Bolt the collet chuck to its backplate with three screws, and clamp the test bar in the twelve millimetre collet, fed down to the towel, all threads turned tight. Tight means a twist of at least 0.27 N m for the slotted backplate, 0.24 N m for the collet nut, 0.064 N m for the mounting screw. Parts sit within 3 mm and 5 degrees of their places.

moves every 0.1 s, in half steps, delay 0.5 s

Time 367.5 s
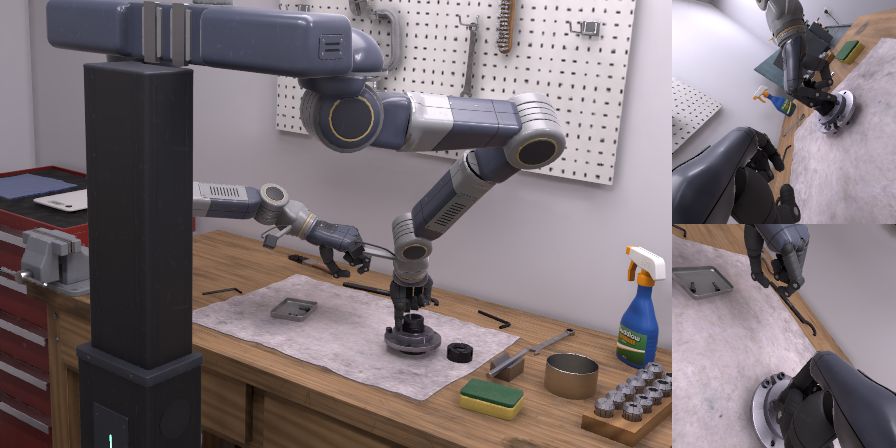C514 R538655648500600501522499598000t521544580i518545624m506543574r490540566l478539560e576550584 L517645688549586513419540543008t518470606i518436608m506456574r490460566l479461560e401606668

R497514499498502501500i498514504
hold
hold
Ri498512503
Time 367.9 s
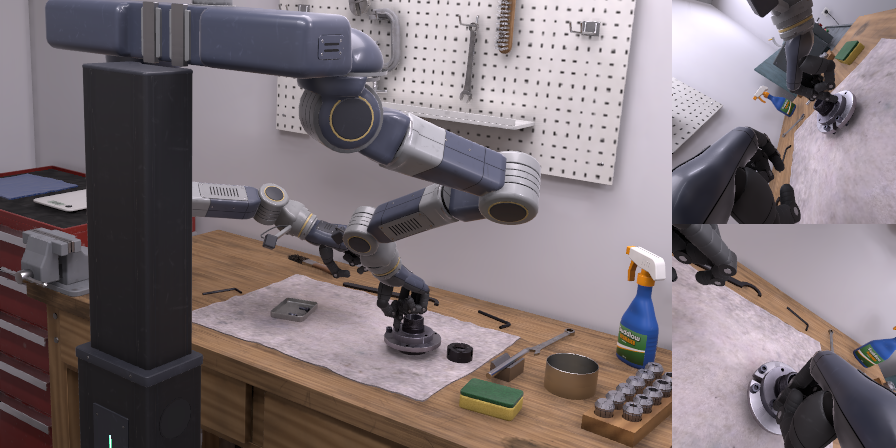C514 R537655648500600501579500562000t521544580i517546624m506543574r490540566l478539560e571573584 L517646688549586513419540543008t518470606i518436608m506456574r490460566l479461560e401606668

R497510499
R495496498i498513504
R496488500500482500500
R501490502500438500500i498510502e529432482
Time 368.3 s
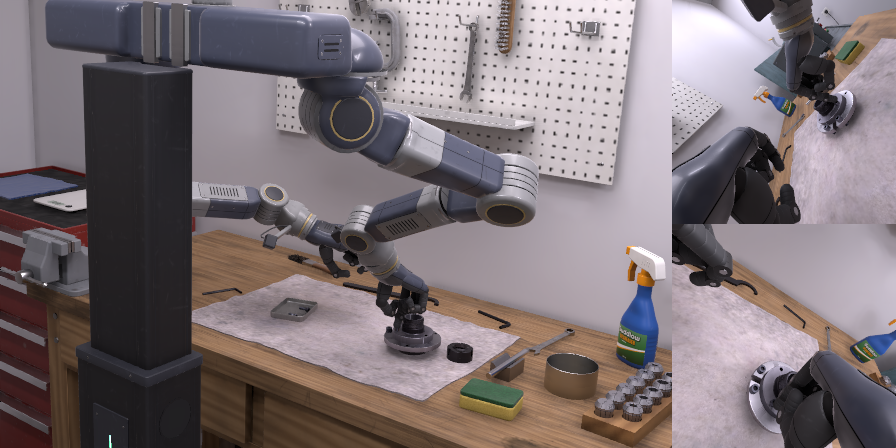C514 R537655648500600501580500560000t521544580i517547624m506543574r490540566l478539560e570574584 L517646688549586513419540543008t518470606i518436608m506456574r490460566l479461560e401606668

R502496499500400500500i501496499e537404468
R501498493498386501500e529422445
R501498493498384501500i501493498e520436453
R504498498503386501500
R503496503503388503500i500498499
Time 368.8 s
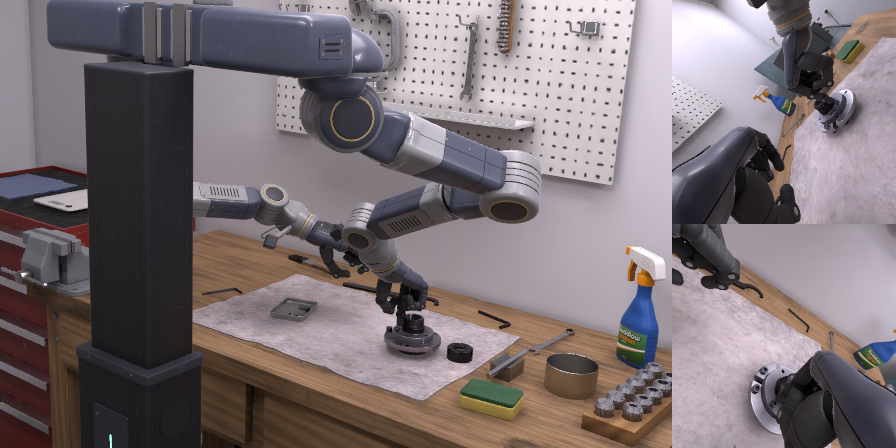C514 R536654649500600500572500570000t521544580i516558627m506543574r490540566l478539560e571572584 L517646689549586513419540543008t518470606i518436608m506456574r490460566l479461560e401606668

R501496508501388502500i500501501e478418600
R497496510501386502500i500502501e477468576
R496498502500384500500e485516547
R499498498500384500500e489554531 Le501500502
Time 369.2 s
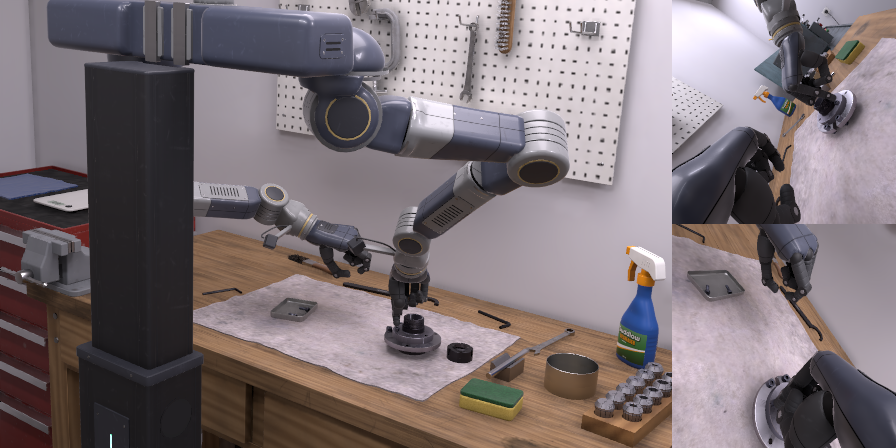C514 R537654648501600499495501600000t521544580i517548625m506543574r490540566l478539560e577555575 L517645688549586513419540543008t518470606i518436608m506456574r490460566l479461560e400606668

R502500499498384501500e484576530
R501500502497384499500e470576553
R497500503499384498500e456556572
R491500506499386498500
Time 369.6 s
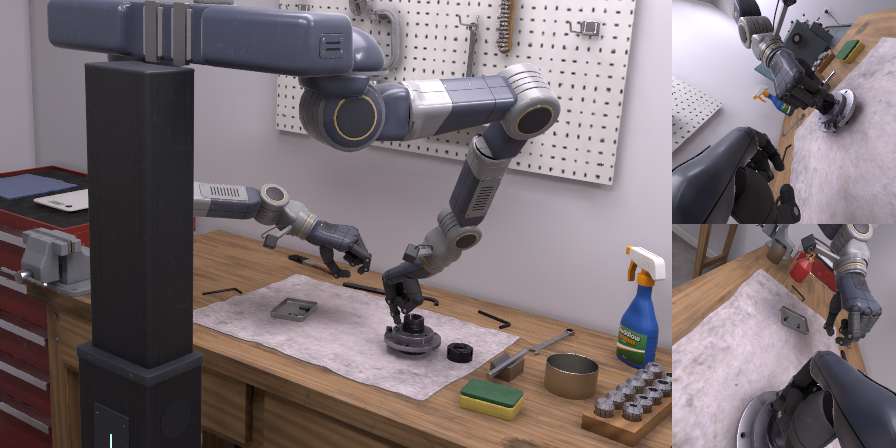C514 R537653650500600501414500552000t521544580i517548625m506543574r490540566l478539560e574541593 L517646689549586513419540543008t518470606i518436608m506456574r490460566l479461560e400606668

R487500505500386500500
R487498505500398500500e444510568
R492498501500442500500e468510537
Re486508514
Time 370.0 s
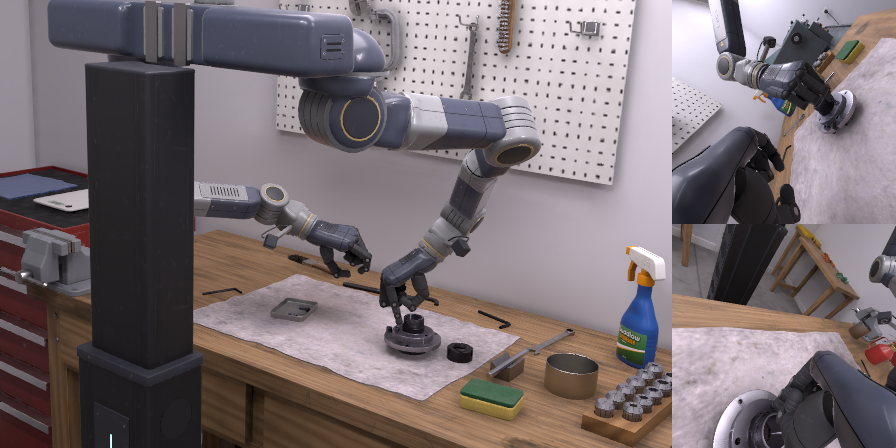C514 R538653650500600500403500477000t521544580i517548625m506543574r490540566l478539560e570553600 L518646688549586513419540543008t518470606i518436608m506456574r490460566l479461560e400606668

R498500496500498500500
R499500498
R499502498
R499508498
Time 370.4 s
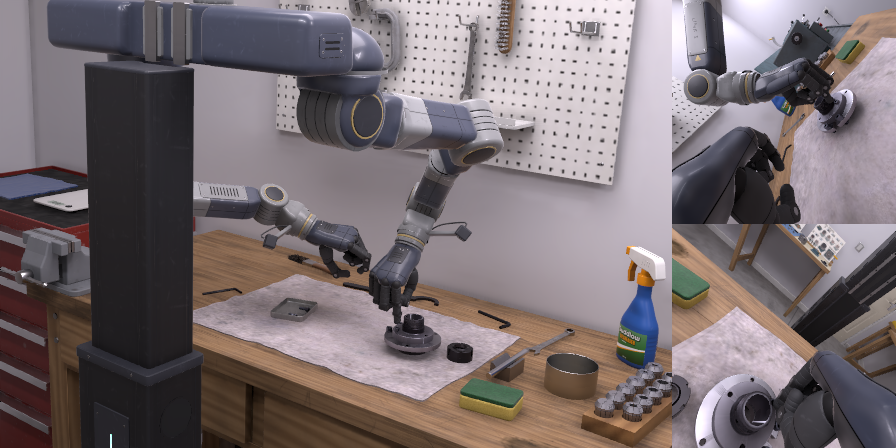C514 R536653651500600500447500415000t521544580i517548625m506543574r490540566l478539560e559556616 L517646689549586513419540543008t518470606i518436608m506456574r490460566l479461560e400606668

R500512500
R499510498
R500510496500500500500
R501514493
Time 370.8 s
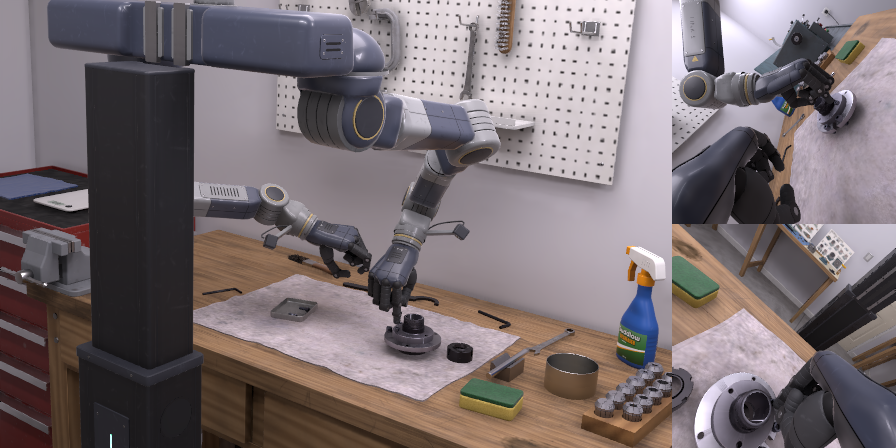C514 R536654651500600500449500414000t521544580i517548625m506543574r490540566l478539560e557557617 L517646688549586513419540543008t518470606i518436608m506456574r490460566l479461560e400606668

R504516494500514500500
R508518493502558499500i499503501
R510516492501600497500i499505502
R511516491500616500500
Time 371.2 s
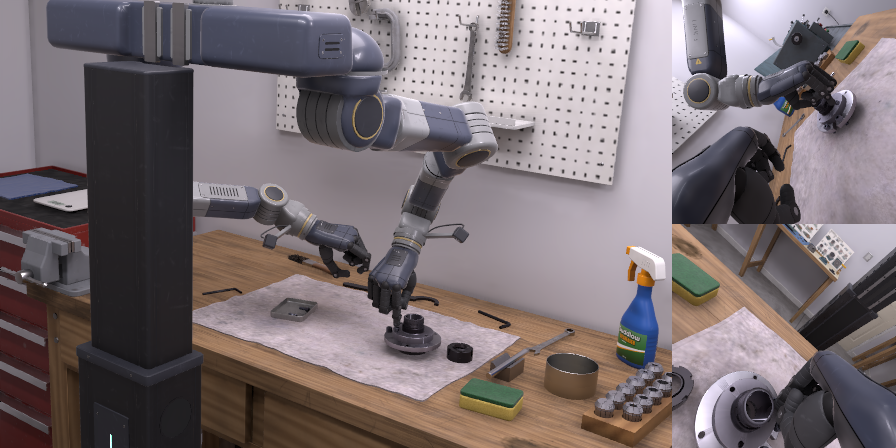C514 R536655651500600500449500414000t521544580i518547624m506543574r490540566l478539560e557558617 L517646688549586513419540543008t518470606i518436608m506456574r490460566l479461560e400606668

R510516492500616500500
R509516490500616500500i499506502
R506516489500618500500
R504516488500618500500i499506502
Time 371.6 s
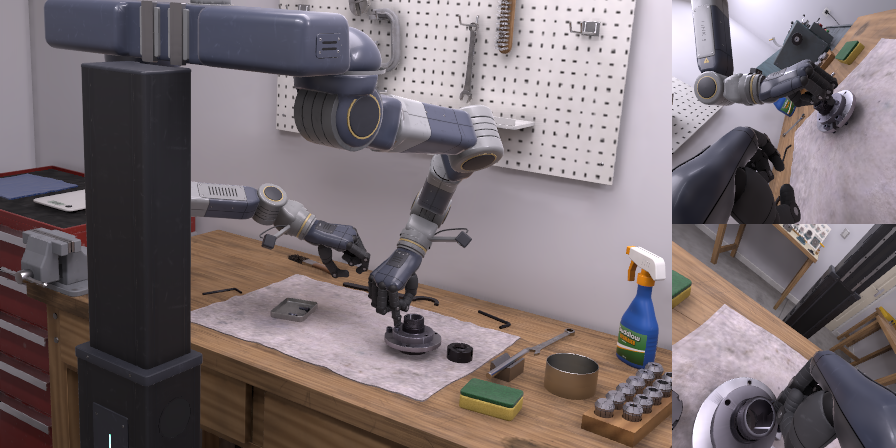C514 R536655650500600500426500432000t521544580i518543623m506543574r490540566l478539560e560559614 L517646688550586513419540543008t518470606i518436608m506456574r490460566l479461560e401606668

R502516488500616500500i498507502
R500516489498610501500
R495516489498600501500i498508502
R496516491501576502500
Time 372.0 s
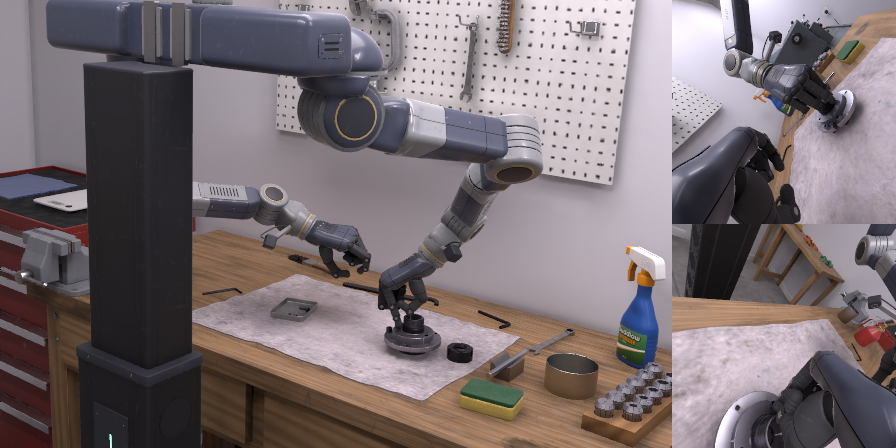C514 R537655650500600500401500514000t521544580i518545624m506543574r490540566l478539560e572559593 L517646688549586513419540543008t518470606i518436608m506456574r490460566l479461560e401606668

R497514493501552502500e493490531
R496514491498540501500e497512510
R496514491497536499500e499516507
R496514491498534501500i498509503e500524500
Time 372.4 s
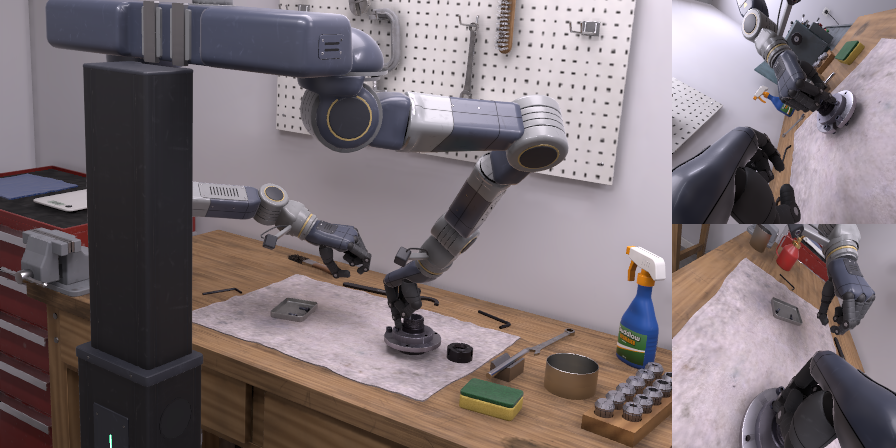C514 R537655650500600500453500588000t521544580i518545624m506543574r490540566l478539560e576546584 L517646688549586513419540543008t518470606i518436608m506456574r490460566l479461560e401606668

R494514491498536501500i498509503e500532496
R495514493498552501500i498510503e501556482
R494516496498580501500i498510503e499600461
R494510491496584502500i498510503
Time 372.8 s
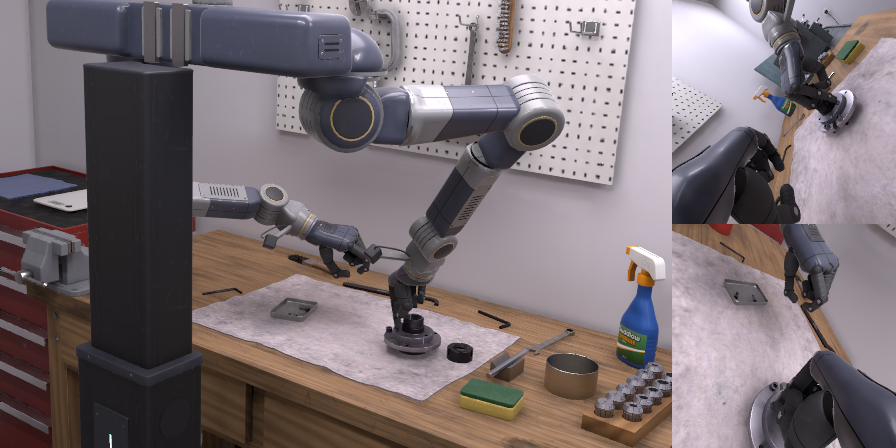C514 R538656649500600501482499598000t521543580i518545624m506543574r490540566l478539560e576543587 L517646688549586513419540543008t518470606i518436608m506456574r490460566l479461560e401606668

R495496489496550502500
R498488494498498501500i498509502e502484504
R501490502500442500500i498507502e510432504
R501494502500404500500i500497499e510412504
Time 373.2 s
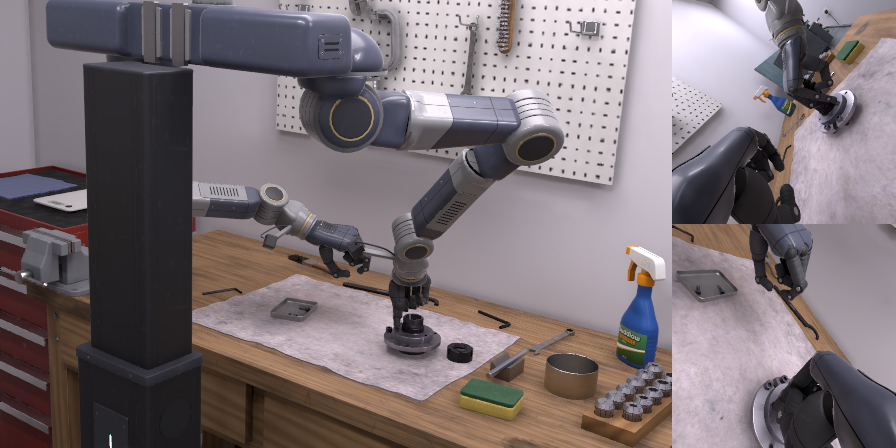C514 R537655649500600502518498598000t521544580i518546624m506543574r490540566l478539560e576549585 L517646688549586513419540543008t518470606i518436608m506456574r490460566l479461560e401606668

R501498497500388500500i501494498
R501498497501384502500
R502496499501384502500i501496499
R503498501500384500500e491502536
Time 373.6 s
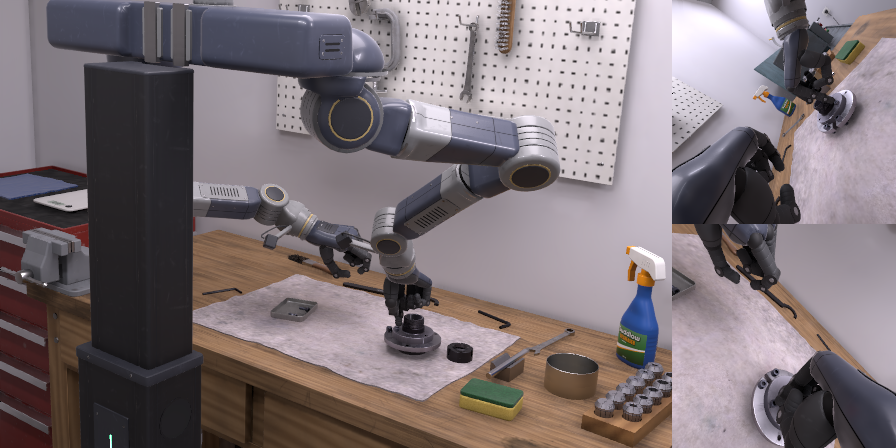C514 R537654648500600500536500593000t521544580i516554626m506543574r490540566l478539560e575558582 L517646688549586513419540543008t518470606i518436608m506456574r490460566l479461560e401606668

R500498504500384500500i500499500e492536529 Le504498498
R499500503500384500500e489566526
R500500500498384501500e476562553
R499500503497384499500e462552576
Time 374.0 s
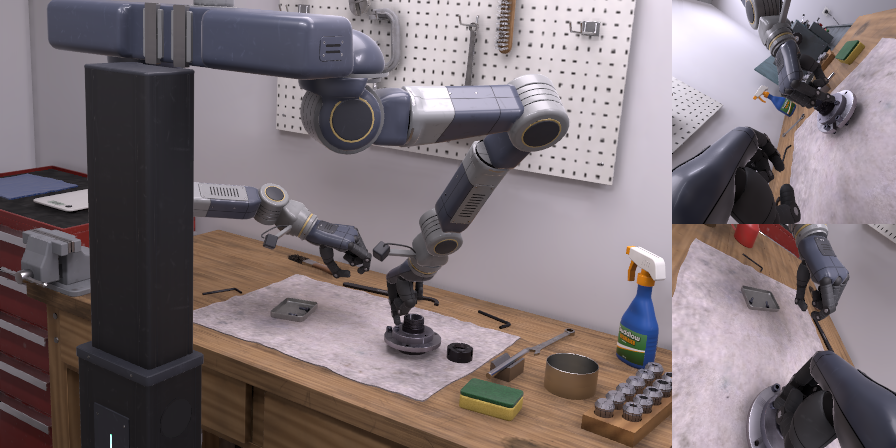C514 R538654649500600500455500589000t521544580i517549625m506543574r490540566l478539560e576543584 L517646688549586513419540543008t518470606i518436608m506456574r490460566l479461560e400606668

R493498505500384500500
R491498506500384500500
R487498505500384500500e435518591
R488500503497398499500e442518569
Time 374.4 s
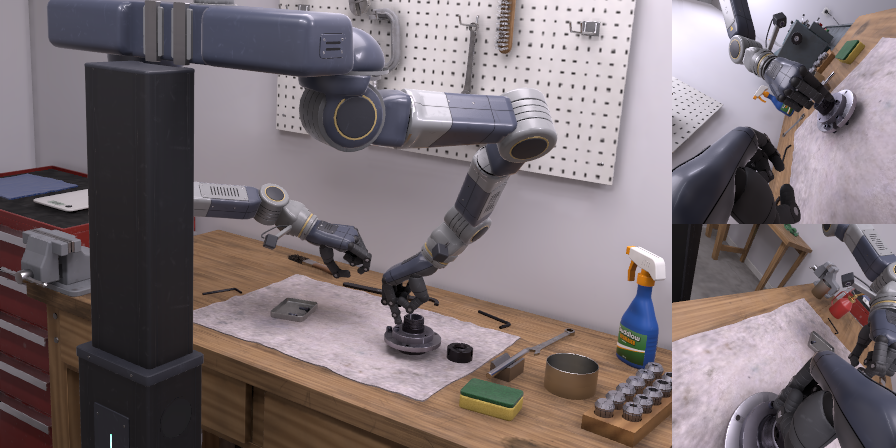C514 R538654650500600500402500521000t521544580i517548625m506543574r490540566l478539560e574549591 L517646688549586513419540543008t518470606i518436608m506456574r490460566l479461560e400606668

R492500501499444498500
R496500500500484500500
hold
hold
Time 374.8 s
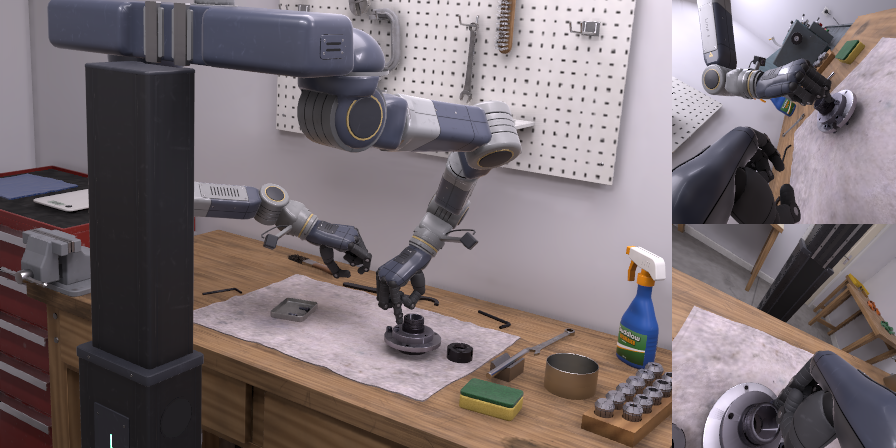C514 R538654651500600500422500438000t521544580i517548625m506543574r490540566l478539560e565556608 L517646688549586513419540543008t518470606i518436608m506456574r490460566l479461560e400606668

R499506498
R499512498503500501500
R499510498
R498508496
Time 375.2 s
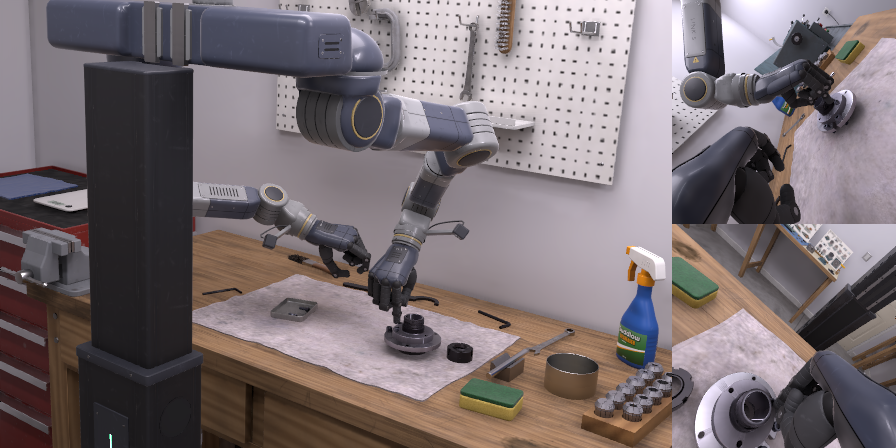C514 R536654651500600499449500414000t521544580i517548625m506543574r490540566l478539560e557558617 L517646688549586513419540543008t518470606i518436608m506456574r490460566l479461560e400606668

R500512494
R501516493500508500500
R506516493500548500500
R510516492501592497500i499504502
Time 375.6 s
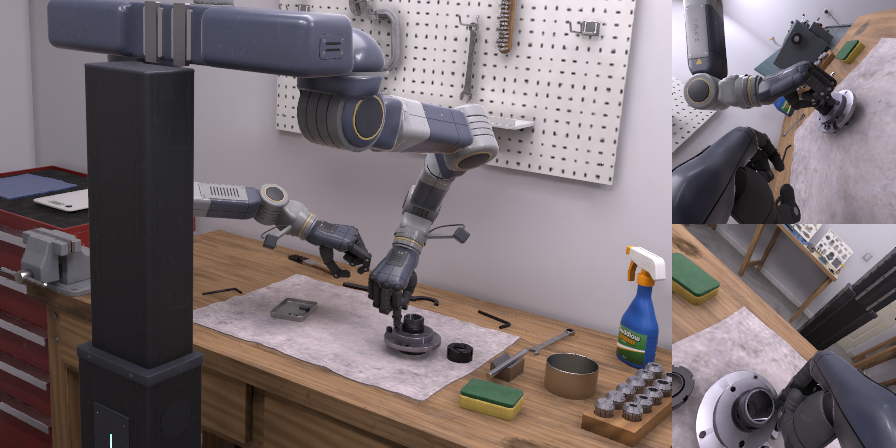C514 R536655651500600500449500414000t521544580i517548624m506543574r490540566l478539560e557559617 L517646688549586513419540543008t518470606i518436608m506456574r490460566l479461560e400606668

R511516491501612497500i499505502
R511516491500618500500
R509516490500618500500i499506502
R508516488500618500500i499507502
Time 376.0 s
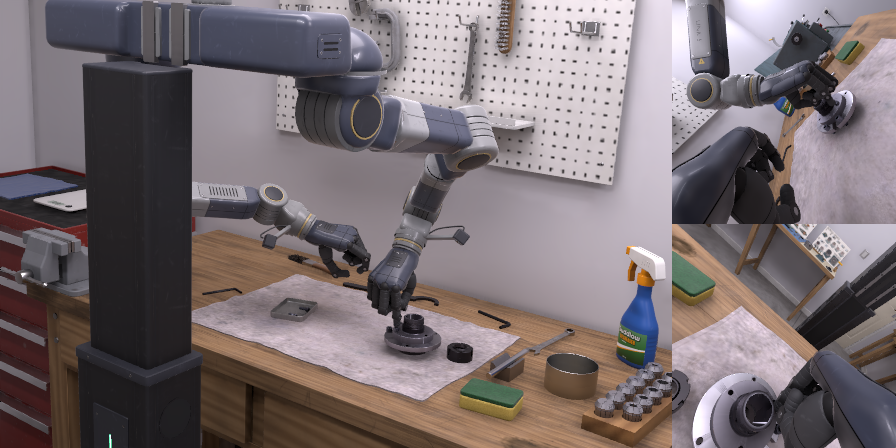C514 R536655650499600500443500418000t521544580i518544623m506543574r490540566l478539560e558559616 L517646688549586513419540543008t518470606i518436608m506456574r490460566l479461560e400606668

R506516487500618500500i499507502e530484410
R504516488500616500500i499506502
R501516487498608501500i499506502
R497516488499600503500
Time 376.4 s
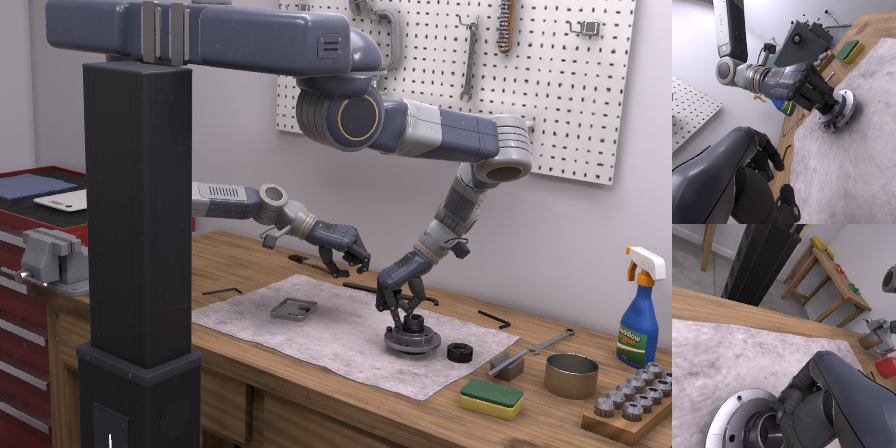C514 R537655650500600500401500488000t521544580i518544623m506543574r490540566l478539560e569560599 L517646688549586513419540543008t518470606i518436608m506456574r490460566l479461560e401606668

R496514491499582503500
R496514491498558501500i499507503e491478542
R496514491498544501500e496506517
R495514489498538501500e499514507
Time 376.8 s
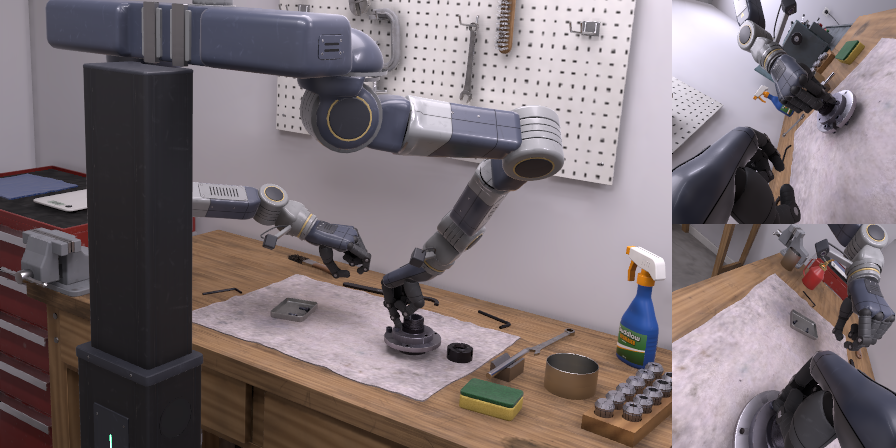C514 R537655650501600501427500569000t521544580i518546623m506543574r490540566l478539560e577554580 L517646688549586513419540543008t518470606i518436608m506456574r490460566l479461560e401606668

R495514489498538501500i499507502e498524505
R494514491498538501500e500528500
R493514494498556501500i499507502e502560480
R493514494498588501500i499509503e498608462
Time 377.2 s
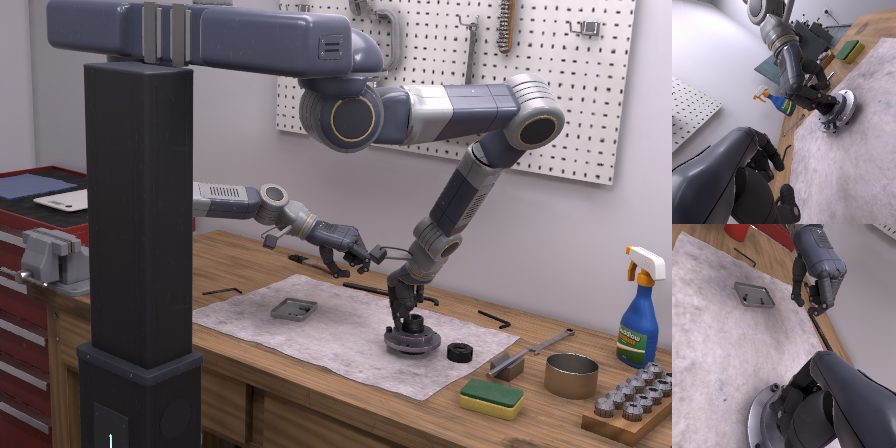C514 R538656650500600501474499597000t521544580i518545623m506543574r490540566l478539560e576543588 L517646688549586513419540543008t518470606i518436608m506456574r490460566l479461560e401606668

R494506490498582501500e492588481
R493492488498542501500i499507503e494526507
R498486494498486501500i499505502
R501490502500428500500i499501500
